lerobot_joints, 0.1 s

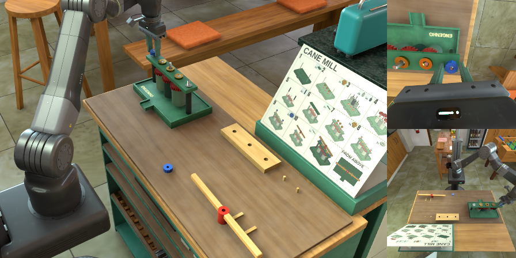R joints -41 55 44 0 81 32, 612 395 173, 1 0 -100, -15 99 0, 37. Torso joints 472. Base. Camera -90 -961 1019, 43 65 -63, 84 -54 1
{"j1.pos": -41.2, "j2.pos": 54.8, "j3.pos": 43.8, "j4.pos": -0.2, "j5.pos": 80.9, "j6.pos": 32.4, "grip.pos": 34, "t1.pos": 472.2, "forward.pos": 0.0, "left.pos": 0.0, "turn_left.pos": 0.0}

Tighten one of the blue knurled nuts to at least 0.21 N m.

{"j1.pos": -41.1, "j2.pos": 54.9, "j3.pos": 43.7, "j4.pos": -0.1, "j5.pos": 81.0, "j6.pos": 5.9, "grip.pos": 34, "t1.pos": 472.2, "forward.pos": 0.0, "left.pos": 0.1, "turn_left.pos": 0.0}
